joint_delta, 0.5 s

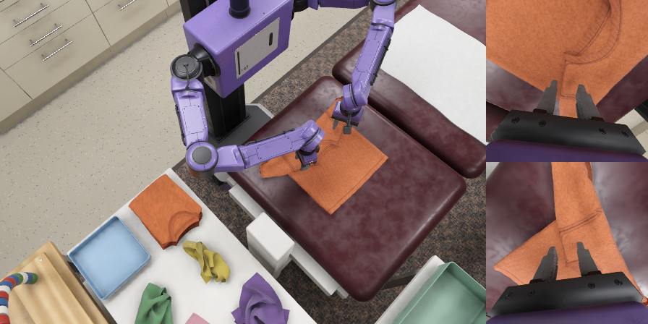R joints 84 38 87 106 -64 -102 34, 465 -99 822, 0 1 -100, -91 41 0, 38. L joints 105 35 63 106 74 82 -22, 468 110 823, 0 0 -100, -91 -42 0, 37. Torso joints 676. Base. Camera 730 -573 2024, -31 24 -92, 68 73 -4

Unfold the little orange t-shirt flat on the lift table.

R502488498489499496482500 L498491499491501497478500
